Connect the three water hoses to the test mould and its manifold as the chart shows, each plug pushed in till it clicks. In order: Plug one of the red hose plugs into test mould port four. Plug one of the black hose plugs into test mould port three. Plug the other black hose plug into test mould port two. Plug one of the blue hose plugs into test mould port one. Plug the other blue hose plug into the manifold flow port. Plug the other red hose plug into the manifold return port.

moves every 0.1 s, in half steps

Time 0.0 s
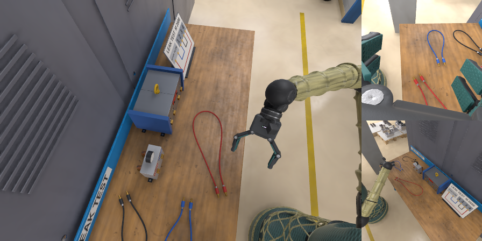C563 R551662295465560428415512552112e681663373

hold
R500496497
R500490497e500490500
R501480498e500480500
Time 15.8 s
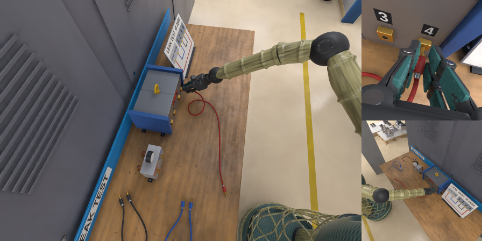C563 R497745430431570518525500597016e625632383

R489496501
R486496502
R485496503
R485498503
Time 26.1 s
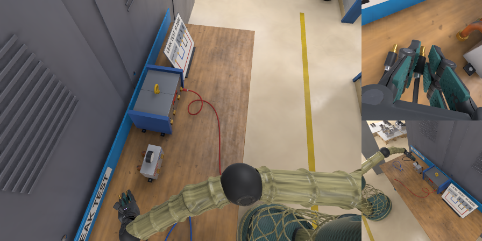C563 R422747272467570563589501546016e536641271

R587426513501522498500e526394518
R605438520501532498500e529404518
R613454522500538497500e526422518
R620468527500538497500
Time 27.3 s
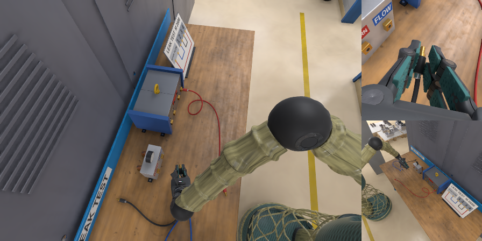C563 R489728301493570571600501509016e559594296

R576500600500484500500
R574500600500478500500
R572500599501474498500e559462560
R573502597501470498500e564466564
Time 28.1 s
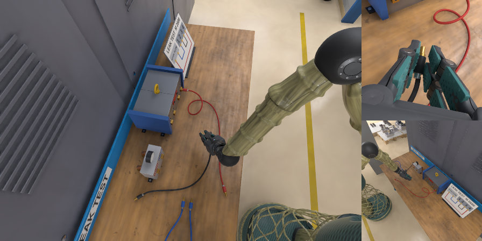C563 R521730344465570563587500549016e588581329

R566502599500462500500
R558504603500462500500
R546506609500462500500e629520601
R524510614500462500500e618530587
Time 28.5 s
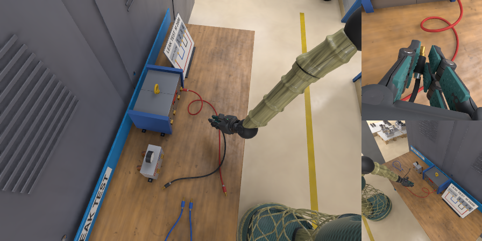C563 R533731367449570550570500571016e615583353

R501512614501462498500
R472514611501462498500
R449516608500464500500
R433518600502466501500
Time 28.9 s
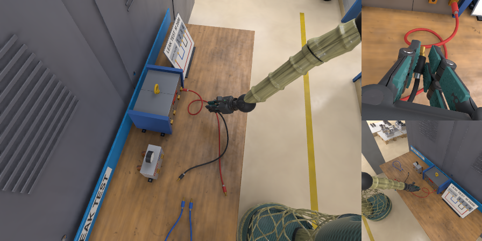C563 R528734391438570534548500588016e632594368

R420520590500470503500
R413522576500474503500
R413524564502478501500
R424524544502484501500
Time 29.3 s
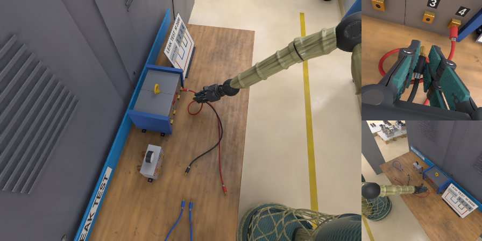C563 R513739407432570522531500595016e630612378

R435520527500490503500
R447512511
R459508506
R469506501
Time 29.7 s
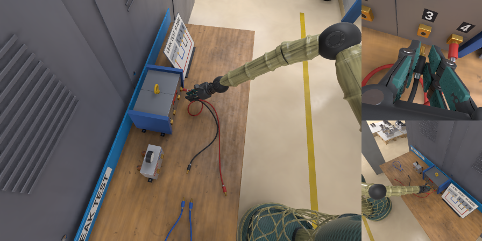C563 R501744414431570518524500597016e624621379

R477504500
R488502498500500500500
hold
hold
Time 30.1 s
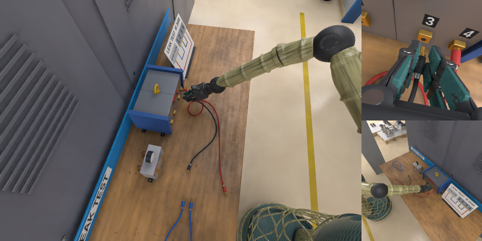C563 R497745414431570518524500597016e621622379

hold
R498498499
hold
R496498499
R493498499
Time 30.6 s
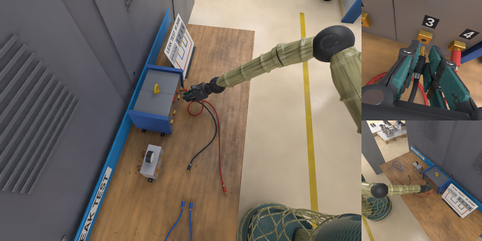C563 R497745414431570518524500597016e621622379

R490498500
R490500500
R490500500
R490500500
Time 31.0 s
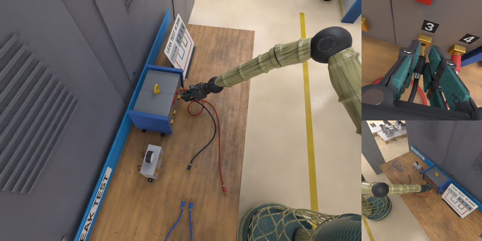C563 R495745414431570518524500597016e619623378

R490500500
R490498500
R490498500
R489498501
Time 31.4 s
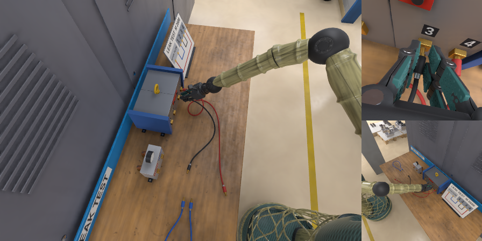C563 R493745414431570518524500597016e617624378

R489498501
R486498502
R485498503
R485498503
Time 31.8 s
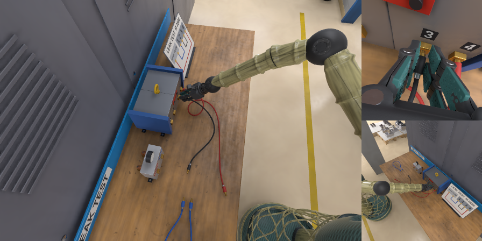C563 R492745415431570517524500597016e615624377

R482498503
R479498504
R478498505502500504500
R478500505
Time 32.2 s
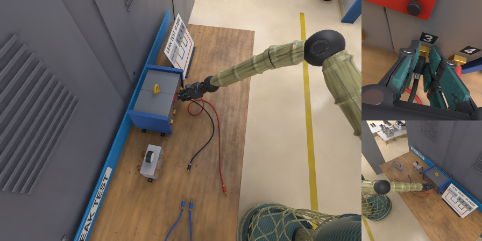C563 R490745415432571517524500597017e613624376

R498500499502500501500
hold
R498500499500500503500
hold
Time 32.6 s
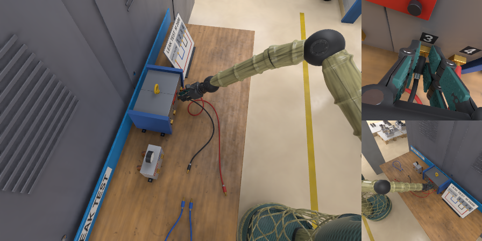C563 R490745415432571517524500597016e613623376

hold
R497500500
R496498502500500503500
R490498502502500504500
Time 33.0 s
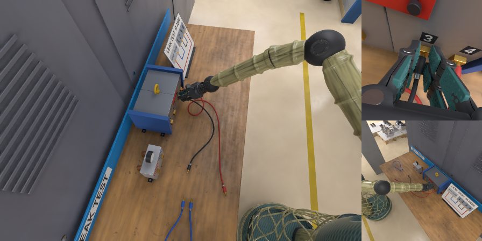C563 R490745415431571517524500597016e614624377

R486498502
R485498503
R485498503
hold
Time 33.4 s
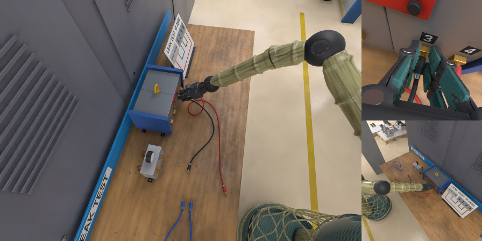C563 R490745415431571517524500597016e614624377

hold
R494498501
R501498498
R503498497
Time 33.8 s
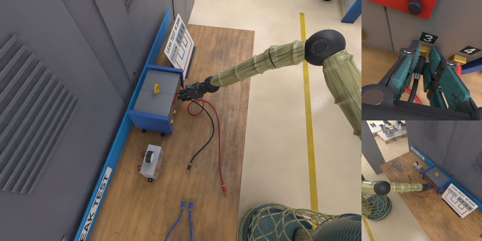C563 R490745415431570517524500597016e615624377

R501498498502500501510
R497498497500500500509
R498498499
R502500501
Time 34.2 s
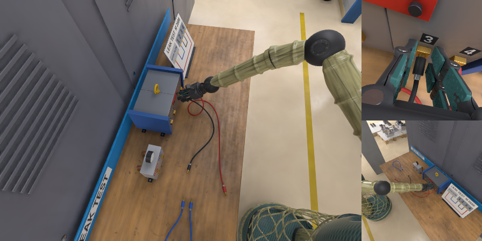C563 R490745415431570518524500597026e615624377

hold
hold
R498498496
R497498495
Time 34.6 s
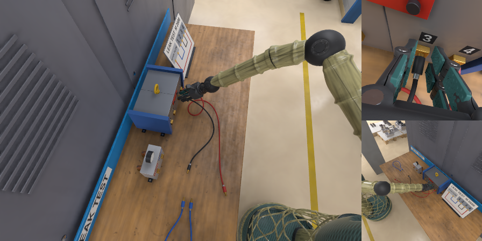C563 R490745415431570518524500597026e615625377

hold
hold
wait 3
R501496498
hold
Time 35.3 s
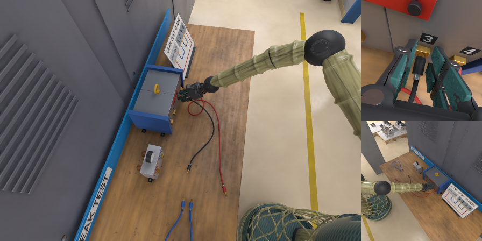C563 R490745415431570518524500597026e615624377

hold
hold
R512484494
R526468487500498500500
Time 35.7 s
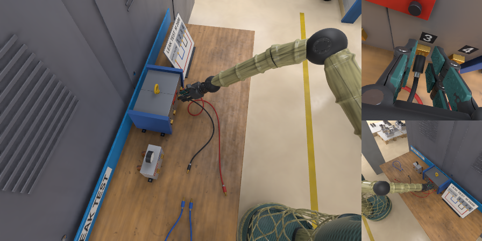C563 R491744415431570518524500597026e616623377

R539452470500488500500
R545448447500476500503
R536454414500464500500
R525468386498452499511
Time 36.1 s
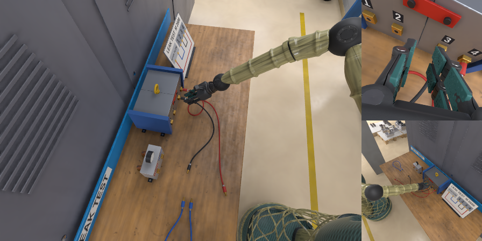C563 R500733400428569503504499600032e630616379

R511482371500442497500
R502492363500438497507e528532520
R496500364498436499500e512544520
R497502367498432499508e496546515
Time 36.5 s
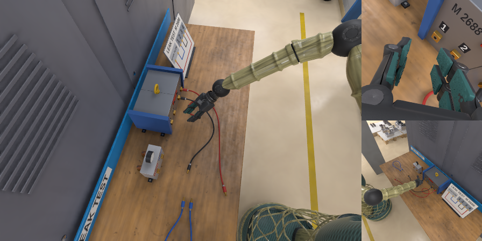C563 R500732372435571472459499591047e636620383

R497502367498432499500e478540508
R496500364498432499504e460534501
R495500360498434499500e442526492
R495506363498438499500e430522485
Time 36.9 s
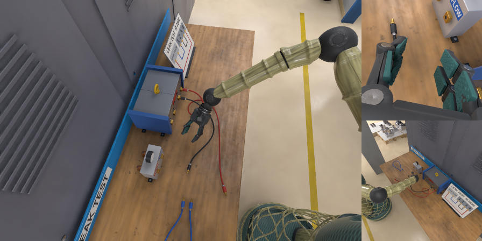C563 R500732346453571448425499566056e628626383

R495514365498442499500e424520480
R496522374498450499500e422520476
R496540397498464499500e431524478
R496552425500480500500e446532485
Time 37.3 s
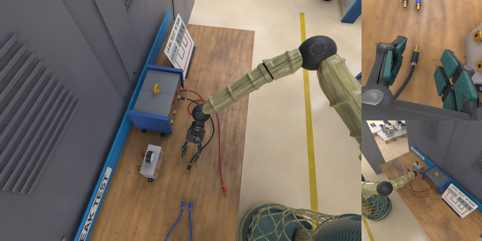C563 R499739319476572435406500534056e612630378

R500552459500490500500
R501544486
R501524498
R501508498
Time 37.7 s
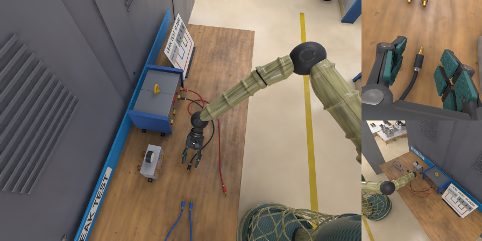C563 R499747316478572434405500531056e607636377

hold
hold
R497506495500502500484
R493514489500502500471
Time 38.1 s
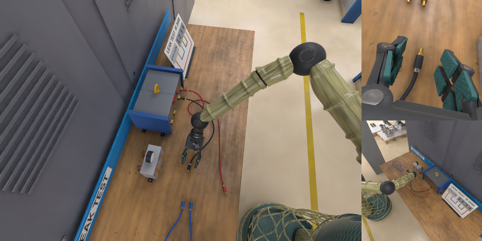C563 R499747315478572434405500532056e606636377

R493524484
R491530480499502502500
R493536484
R496536489
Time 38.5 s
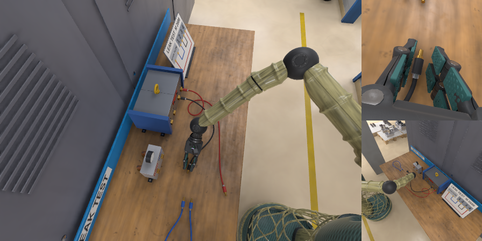C563 R497755311477571434406500533027e602640375

R497530495
R500520497
R501510498
hold
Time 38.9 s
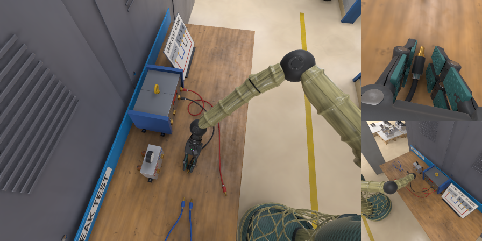C563 R497758311476571434406499533027e601643375

hold
R501504498501500498473
hold
hold
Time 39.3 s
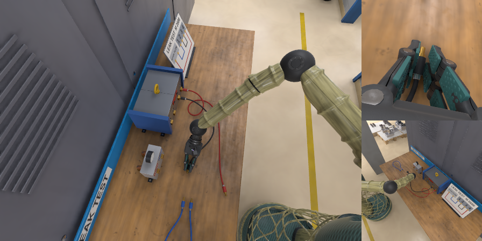C563 R497758311477571434406500533017e600643375

hold
hold
hold
R501484498
R500462500500502500500e515480504
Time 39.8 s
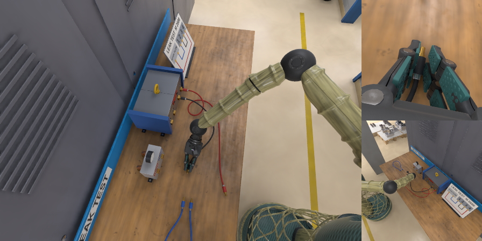C563 R497757311477571434406500533016e601642375

R498436506500512500500
R501422518500524500500
R506420546500538500500
R513430577500550500500
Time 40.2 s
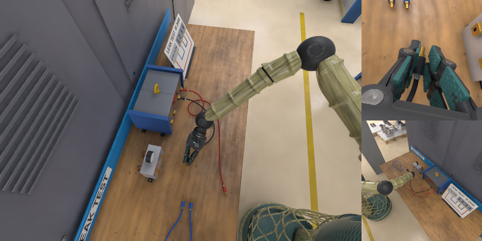C563 R497742316465571439413500549016e610630377

R516452598499558502500
R516476608500562500500
R516494608500562500500
R514502607500562500500
